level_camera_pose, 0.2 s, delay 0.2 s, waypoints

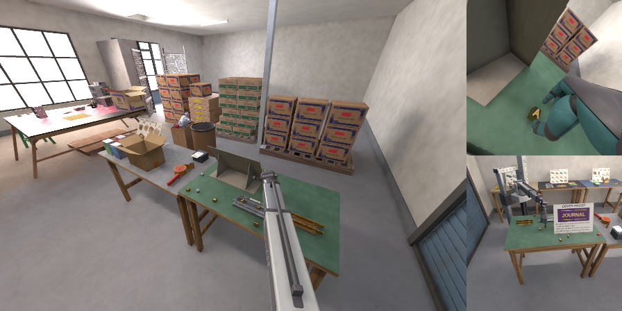R 241 737 776, 0 100 0, 55 0 84, 20, tips 15 21 122, 15 74 123, 7 36 87, -8 32 78, -18 32 71. Base. Camera 786, 0 51 86, 100 0 0
R560684444500600500555500584020t500500500i500500500m500500500r500500500l500500500 B500500500

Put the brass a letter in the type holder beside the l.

R560690444500600500555500583019i500501500m500500499
